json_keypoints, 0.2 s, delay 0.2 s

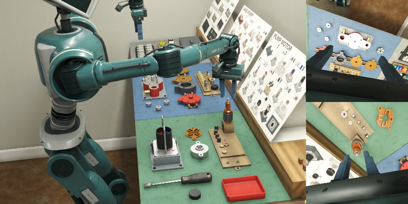R 599 -147 169, 1 0 -100, -82 57 0, 32. L 327 349 302, 0 0 -100, 0 100 0, 110. Base. Camera 153 -1460 845, 10 89 -45, 98 -15 -8
{"right": {"points": [598.1, -147.1, 288.6, 620.2, -161.7, 168.7, 577.3, -131.9, 168.6]}, "left": {"points": [326.7, 349.3, 422.4, 326.7, 414.3, 302.4, 326.7, 284.3, 302.4]}, "base": [0.0, 0.0, 0.000]}

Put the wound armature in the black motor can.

{"right": {"points": [598.0, -147.9, 252.3, 620.0, -162.6, 132.3, 577.1, -132.7, 132.2]}, "left": {"points": [326.7, 349.3, 422.6, 326.7, 414.3, 302.6, 326.7, 284.3, 302.6]}, "base": [-0.1, -0.2, 0.000]}
